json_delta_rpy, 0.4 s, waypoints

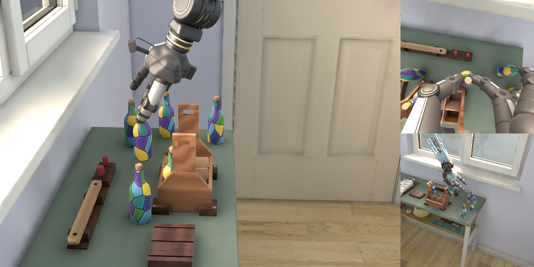R 801 -272 170, 45 2 -89, 12 -99 4, 12, tips 0 -18 175, 30 115 164, 0 17 178, -30 113 167. Base. Camera 605 906 670, 5 -90 -42, -100 -5 1

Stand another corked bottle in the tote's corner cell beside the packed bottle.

{"arm": {"position": {"x": -51.7, "y": 30.4, "z": 54.8}, "rotation": {"roll": 0.1, "pitch": -0.1, "yaw": 17.9}, "grip": 0.00, "thumb": {"thumb_x": 0.0, "thumb_y": 19.7, "thumb_z": -9.2}, "index": {"index_x": 0.0, "index_y": -11.9, "index_z": 7.8}, "middle": {"middle_x": 0.0, "middle_y": -30.4, "middle_z": -15.4}, "ring": {"ring_x": 0.0, "ring_y": -5.7, "ring_z": 3.5}}, "base": {"forward": 0.1, "left": 0.0, "turn_left": 0.0}}
